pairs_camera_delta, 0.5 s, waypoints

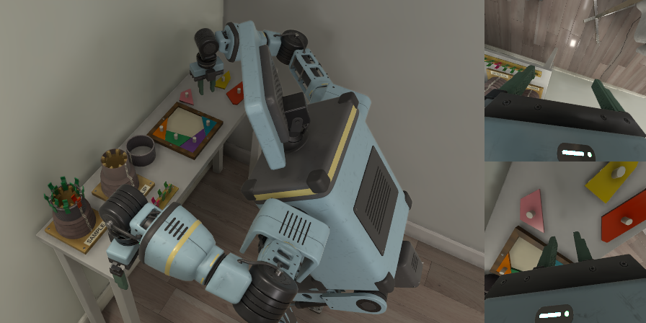R -129 -261 1772, -5 64 77, 89 -32 32, 32. L -234 221 1082, -5 64 77, -37 70 -60, 110. Base. Camera 1267, 5 -64 -77

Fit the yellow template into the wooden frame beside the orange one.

R: position x=+52 y=-76 z=+78 rotation rx=+1.1 ry=-12.3 rz=-14.9 | L: position x=+0 y=+0 z=+0 | base forward=+0 left=+0 turn_left=+0.0
